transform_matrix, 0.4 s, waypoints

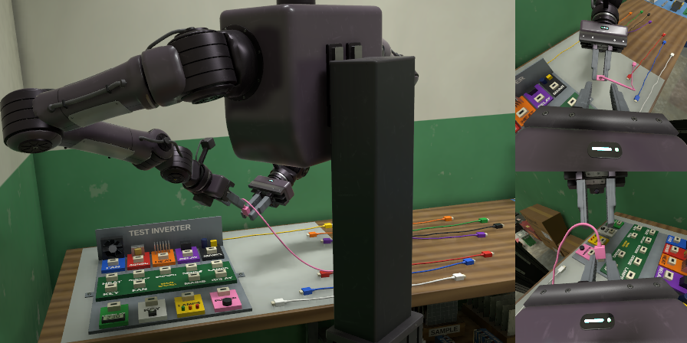R 340 -147 1012, 1 90 -44, 100 1 4, 17. L 338 -89 1058, 0 -80 -61, -100 0 1, 34. Base. Camera -612 840 1442, 66 -71 -23, -74 -67 -5
right matrix: -0.042 0.999 0.006 0.340 0.439 0.013 0.898 -0.147 0.897 0.040 -0.440 1.012; gripper: 0.017
left matrix: 0.006 -1.000 -0.002 0.338 -0.607 -0.002 -0.795 -0.089 0.795 0.006 -0.607 1.058; gripper: 0.034
base: 0.000 0.000 0.000

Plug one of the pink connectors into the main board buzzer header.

right matrix: -0.002 1.000 0.012 0.341 0.422 -0.010 0.907 -0.144 0.907 0.007 -0.422 1.014; gripper: 0.000
left matrix: 0.006 -1.000 0.000 0.337 -0.606 -0.004 -0.796 -0.112 0.796 0.005 -0.606 1.042
